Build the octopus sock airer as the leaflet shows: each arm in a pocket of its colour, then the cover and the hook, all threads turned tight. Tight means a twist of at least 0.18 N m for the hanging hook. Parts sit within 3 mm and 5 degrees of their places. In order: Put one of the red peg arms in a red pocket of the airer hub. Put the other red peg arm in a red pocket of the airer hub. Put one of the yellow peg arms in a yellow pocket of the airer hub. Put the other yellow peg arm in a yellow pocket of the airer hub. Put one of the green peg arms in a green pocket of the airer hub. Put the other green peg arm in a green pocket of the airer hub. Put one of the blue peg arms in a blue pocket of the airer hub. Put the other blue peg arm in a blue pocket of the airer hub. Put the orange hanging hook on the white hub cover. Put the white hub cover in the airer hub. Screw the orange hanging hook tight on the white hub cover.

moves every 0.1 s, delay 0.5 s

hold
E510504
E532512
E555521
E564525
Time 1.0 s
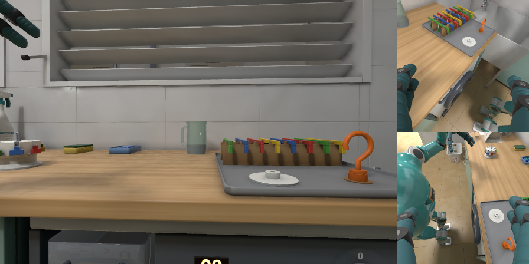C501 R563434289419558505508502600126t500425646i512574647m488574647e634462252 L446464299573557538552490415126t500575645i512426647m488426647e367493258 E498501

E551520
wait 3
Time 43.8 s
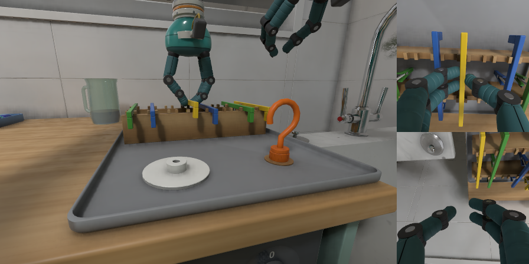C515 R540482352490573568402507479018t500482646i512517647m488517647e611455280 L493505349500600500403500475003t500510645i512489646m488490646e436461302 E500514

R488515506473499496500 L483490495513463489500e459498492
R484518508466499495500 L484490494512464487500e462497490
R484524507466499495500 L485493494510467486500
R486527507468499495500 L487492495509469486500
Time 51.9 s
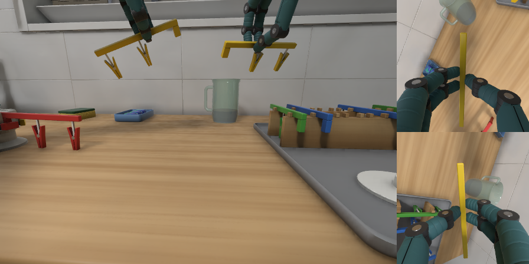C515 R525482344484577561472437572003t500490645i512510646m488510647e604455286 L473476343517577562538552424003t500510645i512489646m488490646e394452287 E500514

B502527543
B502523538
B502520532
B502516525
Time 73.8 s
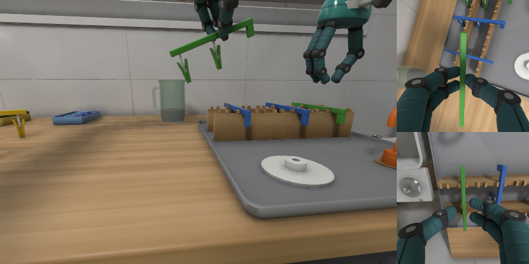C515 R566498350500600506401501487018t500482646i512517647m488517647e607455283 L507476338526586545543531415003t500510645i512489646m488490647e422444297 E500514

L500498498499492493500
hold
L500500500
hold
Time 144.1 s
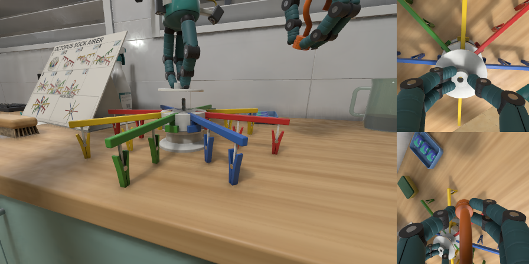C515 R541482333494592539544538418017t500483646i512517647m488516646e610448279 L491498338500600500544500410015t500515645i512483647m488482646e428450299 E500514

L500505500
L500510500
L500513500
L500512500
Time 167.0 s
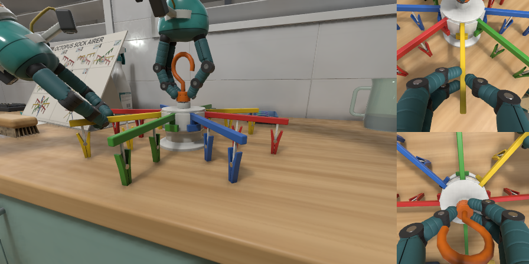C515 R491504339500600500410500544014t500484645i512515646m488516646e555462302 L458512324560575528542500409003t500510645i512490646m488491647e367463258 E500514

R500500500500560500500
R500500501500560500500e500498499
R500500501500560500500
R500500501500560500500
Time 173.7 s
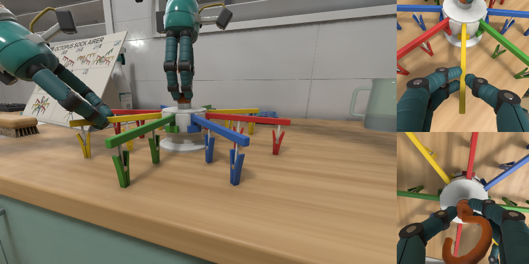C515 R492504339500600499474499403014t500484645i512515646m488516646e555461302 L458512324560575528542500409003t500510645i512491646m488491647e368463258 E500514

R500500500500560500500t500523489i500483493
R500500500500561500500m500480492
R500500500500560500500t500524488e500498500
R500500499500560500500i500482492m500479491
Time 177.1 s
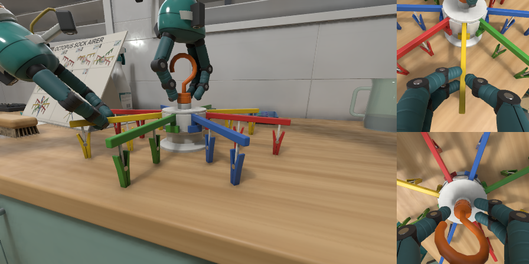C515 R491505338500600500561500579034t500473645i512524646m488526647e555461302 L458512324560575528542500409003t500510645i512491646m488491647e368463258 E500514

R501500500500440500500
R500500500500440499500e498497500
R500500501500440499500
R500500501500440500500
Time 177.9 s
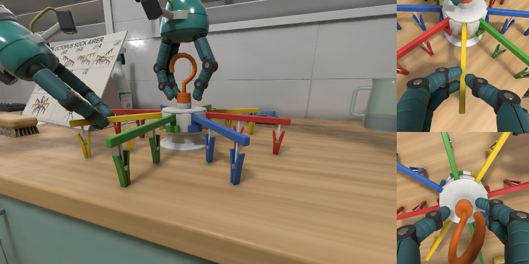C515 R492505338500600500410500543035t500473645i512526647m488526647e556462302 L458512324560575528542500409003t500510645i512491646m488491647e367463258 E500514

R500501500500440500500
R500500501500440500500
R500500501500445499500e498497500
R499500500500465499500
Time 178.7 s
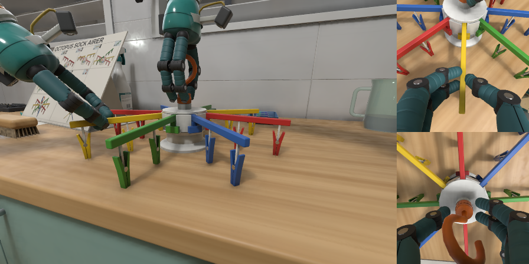C515 R492505339500600499476499403035t500473645i512526647m488526647e555462302 L458513324560575528542500409003t500510645i512491646m488491647e368463258 E500514

Rt500505500m500495500
R499500500i500495500m500495500 Lt500490496i500508496
Rt500505500i500495500m500495500
Rt500505500i500495500m500495500
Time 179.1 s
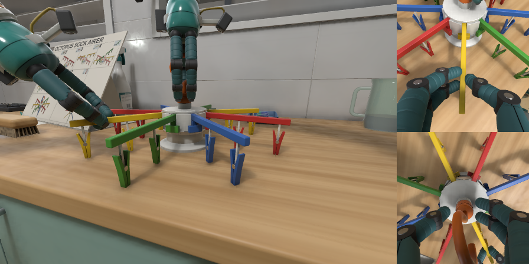C515 R492505339500600499508499400035t500473645i512526647m488526647e555461302 L458512324560575528542500409003t500510645i512491646m488491647e368463258 E500514

R500500500500501500500i500495500m500495500
Rt500505500i500494500m500495500
Rt500499500i500500499m500498500
R500501500500504500500t500510496i500492497m500493497
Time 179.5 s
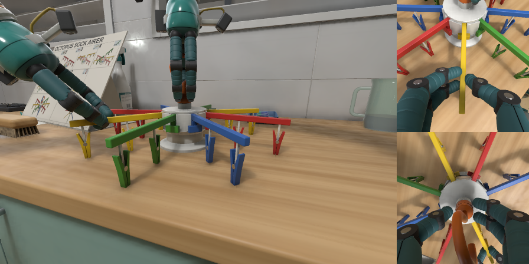C515 R491505339500600499508499400027t500477645i512521647m488522647e555461302 L458512324560575528542500409003t500510645i512491646m488491647e368463258 E500514

R500501500500522500500t500520490i500484493m500485493
R500500500500541500500t500528485i500478490m500479490
R500500500500550500500t500526486i500479491m500480491
R500499499501552500500e502498500
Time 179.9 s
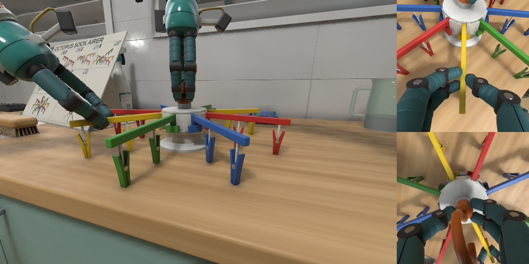C515 R491505339500600499507499400019t500482646i512517647m488517647e554461302 L458512324560575528542500409003t500511646i512491646m488491647e368463258 E500514

R500499499501553500500t500525487
R500499500500553500500
R500500500500553501500
R500500499500553500500e501498499
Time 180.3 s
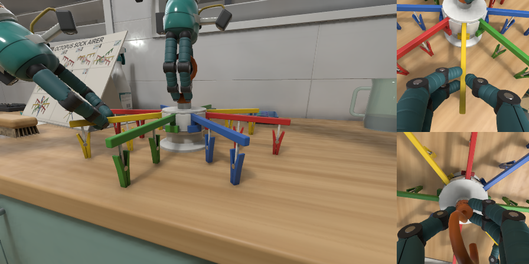C515 R491505339500600499476499403014t500484644i512515646m488515646e554462302 L458512324560575528542500409003t500511646i512491646m488491647e368463258 E500514

R500499499500552500500
R500499499500553500500
R500500499500552501500
R499499499500553500500e500498500
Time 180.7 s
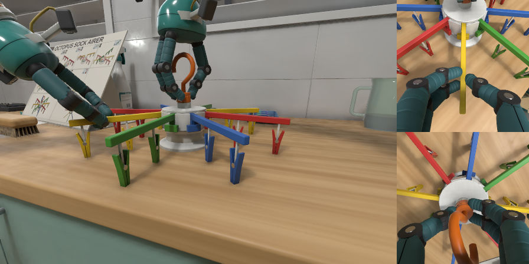C515 R492505338500600500415500448014t500484644i512515646m488515646e555462302 L458512324560575528542500409003t500511646i512491646m488491647e367463258 E500514

R499500500500553500500 Li500507498
R499499500500552500500
R500499500500552500500
R500500500500551500500
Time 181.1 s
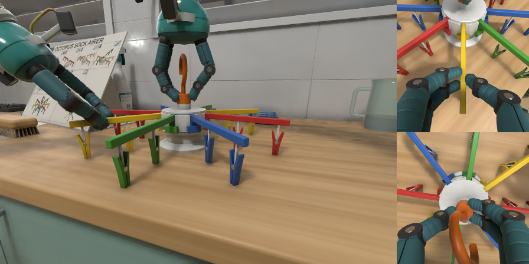C515 R492505338500600500403500523014t500484644i512515646m488515646e555462302 L458513324560575528542500409003t500511646i512491646m488491647e368463258 E500514

R500500500500542500500e501498499
R500499500500532500500
R500499500500525500500
R500500500500521500500
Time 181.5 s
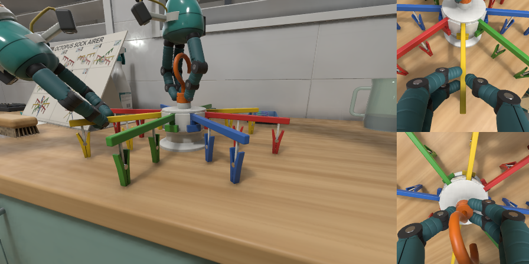C515 R491505338500600500447500585014t500484644i512515646m488515646e555462302 L458512324560575528542500409003t500511646i512491646m488491647e368463258 E500514

R500500500500518500500
R500499500500515500500
R500499500500513500500
R500499500500514500500
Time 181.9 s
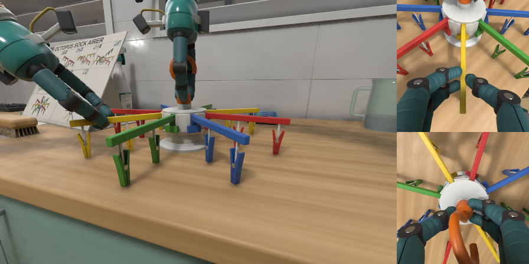C515 R491505338500600500507500600014t500484644i512515646m488515646e555462302 L458512324560575528542500409003t500511646i512491646m488491647e368463258 E500514

R500500500500514500500
R500500500500513500500
R500499500500513500500
R500499500500514500500
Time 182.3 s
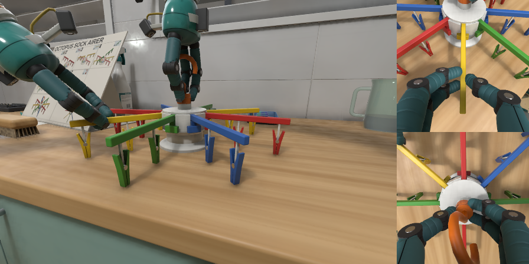C515 R491505338500600500534500594014t500484644i512515646m488515646e555462302 L458513324560575528542500409003t500511646i512491646m488491647e368463258 E500514

R500500501500514500500
R500500500500513500500e501497500
R500499500500510500500
R500499501500506500500
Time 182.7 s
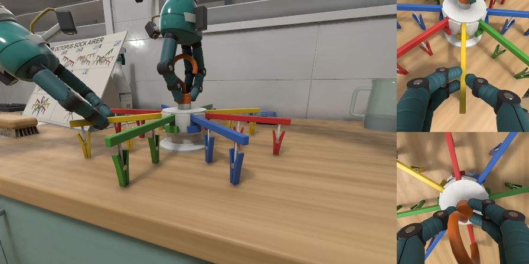C515 R491505338500600500552500586014t500484644i512515646m488515646e555462302 L458512324560575528542500409003t500511646i512491646m488491647e368463258 E500514

R500499501500505500500
R500500500500505500500
R500500500500505501500
R500499500500505501500
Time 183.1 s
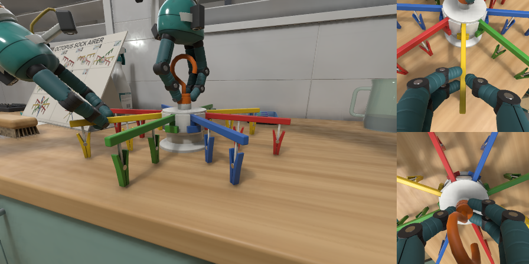C515 R491505338500600500567500574014t500484644i512515646m488515646e555462302 L458512324560575528542500409003t500511646i512491646m488491647e368463258 E500514

R500499500500505500500
R500499501500505500500
R500500501500505500500
R500500500500505500500
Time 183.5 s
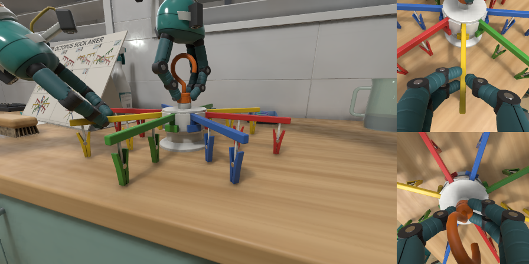C515 R491505338500600500573500568014t500484644i512515646m488515646e555461302 L458512324560575528542500409003t500511646i512491646m488491647e368463258 E500514

R500499500500505500500
R500500500500500500500 L500500500
R500500500500498500500
hold
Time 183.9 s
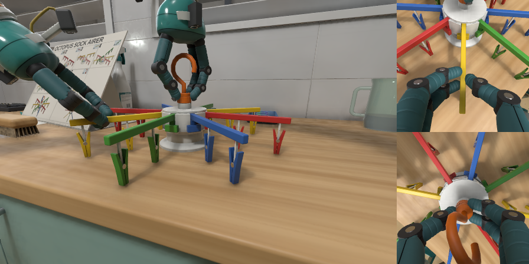C515 R491505338500600500577500563014t500484644i512515646m488515646e555462302 L458512324560575528542500409003t500511646i512491646m488491647e368463258 E500514

hold
hold
L499500503500503500500
L497500507500506500500
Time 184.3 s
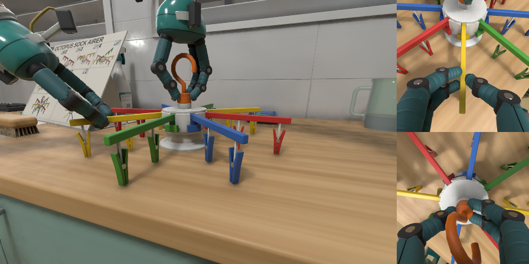C515 R491505338500600500580500561014t500484644i512515646m488515646e555462302 L458512324560575528542500409003t500511646i512491646m488491647e368463258 E500514

L496501509500506500500
L497501508500506500500
L498500505500504500500
hold
hold
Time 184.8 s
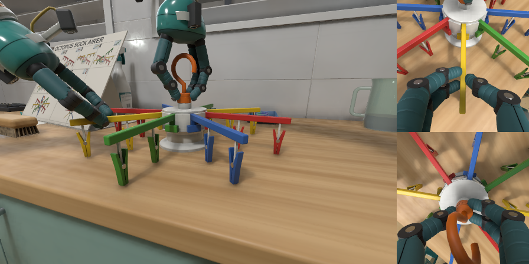C515 R491505338500600500579500562014t500484644i512515646m488515646e555462302 L458512324560575527540500409003t500511646i512491646m488491647e368463259 E500514

hold
Rt500513494i500490496m500490496 Lt500495498i500504499m500505498
Rt500499500i500499500m500499500 Lt500501500i500501500m500501500
R500499501t500499500i500501500m500501500 Lt500501500i500498500m500498500
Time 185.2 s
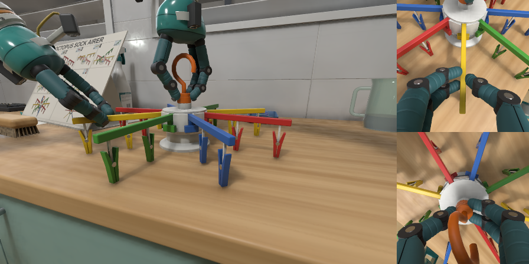C515 R491505338500600500579500561014t500484644i512515646m488515646e555462302 L457512327562575522533500405003t500511646i512491646m488491647e369465261 E500514

Rt500498500i500502500m500503500 Lt500502500i500497500m500497500
Rt500498500i500504500m500504500 Lt500503500i500496500m500496500
Rt500492500i500510500m500509500 Lt500508500i500491500m500491500
Rt500484500i500517500m500516500 Lt500511499i500489500m500488499
Rt500487500i500514500
Rm500509500
Rt500497500 Lm500498500
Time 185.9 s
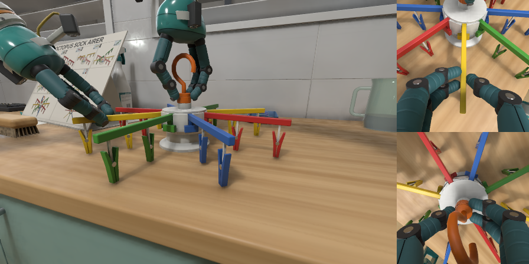C515 R491505338500600500579500561019t500481645i512517646m488517646e555462302 L457512327562575522533500405006t500513646i512489646m488489647e369465261 E500514

hold
hold
hold
hold
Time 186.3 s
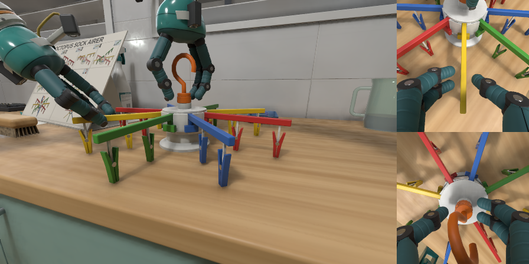C515 R491505338500600500579500561045t500468645i512531646m488530646e555462302 L457512327562575522533500405026t500523645i512480646m488479647e369465261 E500514

R500494499
R500484499
R500473500e497477497 L500495500
R500467500e496469495 L500487500
R500463499e496468493 L500479500
R500463499e493472493 L500475500
R511467501505496501500e510478495 L500472501
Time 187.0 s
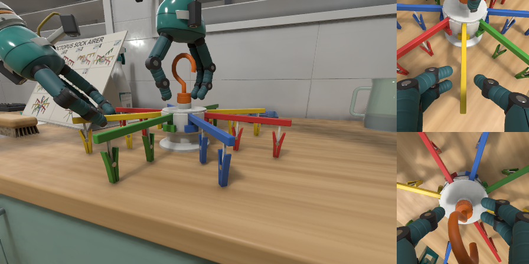C515 R491504338500600500579500561051t500465645i512534646m488534646e555461302 L457512327562575522533500405030t500525645i512477646m488477647e369465261 E500514

R529473503514490502500e542485495 L500471501
R547481505522484502500e568492492 L501473500
R556488506527481501500 L501478500
R558491506529480500500 L500484500
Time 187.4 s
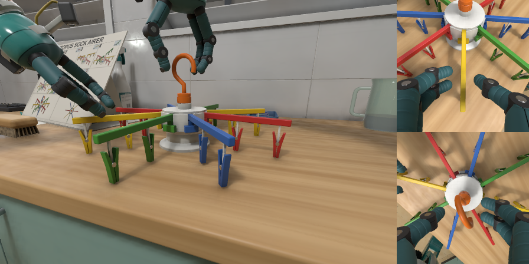C515 R491491338500600500579500561051t500465645i512534646m488534646e553450300 L457507327562575522533500405030t500525645i512477646m488477647e369463261 E500514

R557493506529481497500 L500493500
R550494505526484496500
R537495503519488496500
R522498502512493497500
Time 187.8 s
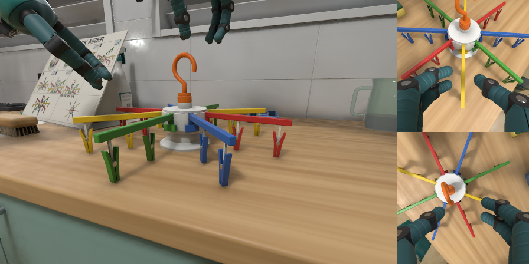C515 R502478340497598518570489570051t500465645i512534646m488534646e568443298 L457495327562575522533500405030t500525645i512477646m488477647e369459261 E500514

R509499501
hold
hold
hold
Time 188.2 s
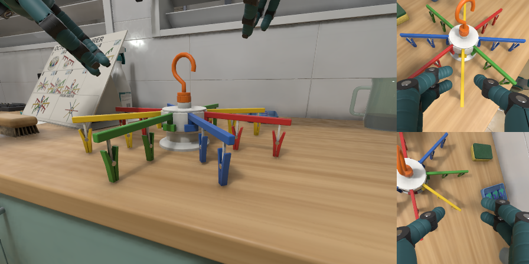C515 R526474343488582555549456576051t500465645i512534646m488534646e600446286 L457491327562575522533500405030t500525645i512477646m488477647e370458261 E500514

hold
hold
hold
hold
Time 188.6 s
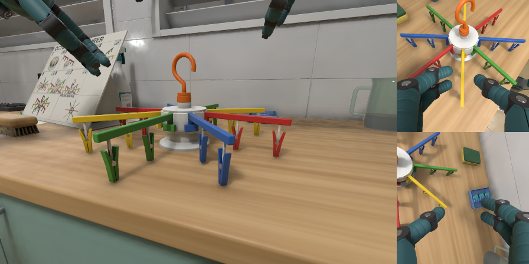C515 R532474344487576563543447573051t500465645i512534646m488534646e607447281 L457491327562575522533500405030t500525645i512477646m488477647e370458261 E500514

hold
hold
hold
hold
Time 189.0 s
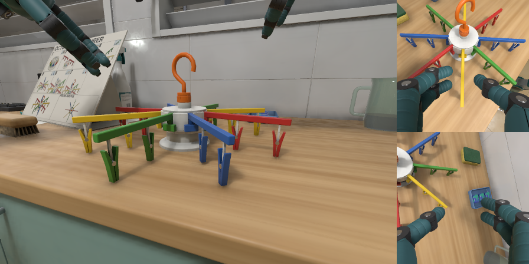C515 R532474344487577563543447573051t500465645i512534646m488534646e607447281 L457491327562575522533500405030t500525645i512477646m488477647e370458261 E500514

hold
hold
hold
hold
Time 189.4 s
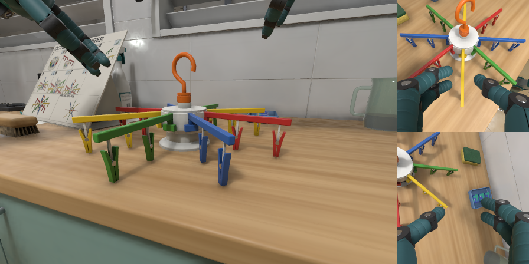C515 R532474344487577563543447573051t500465645i512534646m488534646e607447281 L457491327562575522533500405030t500525645i512477646m488477647e370458261 E500514

done
